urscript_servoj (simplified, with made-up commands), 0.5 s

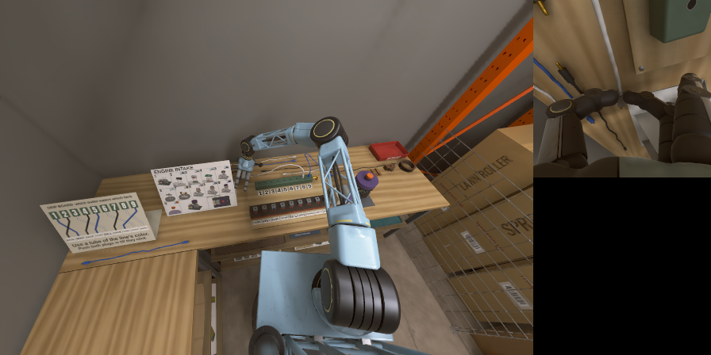R joints 4 81 54 78 123 -49 62, 734 400 48, -10 22 -97, -99 7 12, 6, tips 0 -18 157, 30 104 173, 0 11 160, -30 93 177. Torso joints 660. Base. Head 3 53. Camera 16 209 1003, 60 3 -80, 5 -100 0
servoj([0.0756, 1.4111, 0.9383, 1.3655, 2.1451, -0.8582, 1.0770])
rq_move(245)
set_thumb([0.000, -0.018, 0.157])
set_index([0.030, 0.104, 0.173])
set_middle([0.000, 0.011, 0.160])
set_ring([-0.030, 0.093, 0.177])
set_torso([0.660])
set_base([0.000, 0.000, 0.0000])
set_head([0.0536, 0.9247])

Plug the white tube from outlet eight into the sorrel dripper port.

servoj([0.0956, 1.1692, 0.8372, 1.6409, 1.9561, -0.7843, 1.3748])
rq_move(255)
set_thumb([0.000, -0.010, 0.153])
set_index([0.030, 0.108, 0.170])
set_middle([0.000, -0.004, 0.150])
set_ring([-0.030, 0.095, 0.176])
set_base([0.000, 0.000, 0.0002])
